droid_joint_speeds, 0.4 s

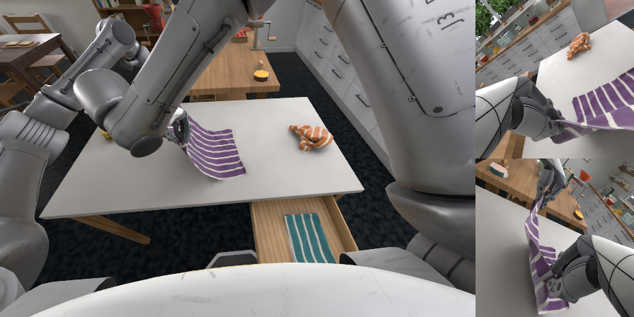R joints 128 14 -101 114 89 -78 146, 487 154 1057, 0 0 -100, 92 -40 0, 0, tips 19 50 132, 25 63 136, 7 61 134, -11 57 131. L joints 64 47 -36 85 91 -80 -26, 731 191 1057, 0 0 -100, -35 94 0, 0, tips 18 -46 135, 26 -55 136, 7 -54 137, -11 -51 131. Torso joints 725. Base. Camera 130 -4 1415, 60 -5 -80, -9 -100 0

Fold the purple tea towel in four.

[-0.06, -0.25, 0.04, -0.25, 0.00, -0.05, 0.00, 1.00, 0.000, 0.000, 0.000, 0.000, 0.000, 0.000, 0.000, 0.000, 0.000, 0.000, 0.000, 0.000, -0.14, 0.11, 0.06, 0.01, 0.05, 0.01, -0.15, 1.00, 0.000, 0.000, 0.000, 0.000, 0.000, 0.000, 0.000, 0.000, 0.000, 0.000, 0.000, 0.000, 0.000, 0.000, 0.000, 0.000]
